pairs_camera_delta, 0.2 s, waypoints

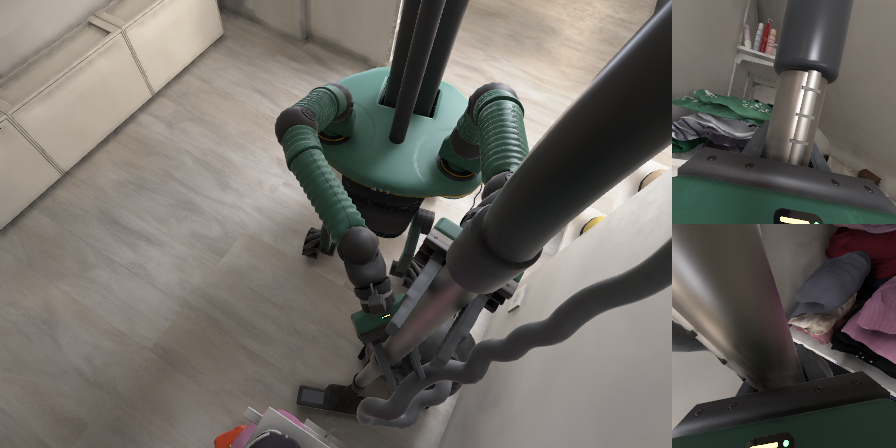R 129 285 743, 34 94 8, -92 35 -16, 44. L 85 117 408, -59 59 -56, -79 -56 25, 43. Base. Camera 1514, 4 -46 -88

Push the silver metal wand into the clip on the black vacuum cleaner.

R: position x=+10 y=-4 z=+1 rotation rx=+1.2 ry=+0.6 rz=+0.0 grip=-9 | L: position x=-2 y=+6 z=-3 rotation rx=-0.3 ry=+0.5 rz=-1.2 grip=-10 | base forward=+0 left=+0 turn_left=+0.0
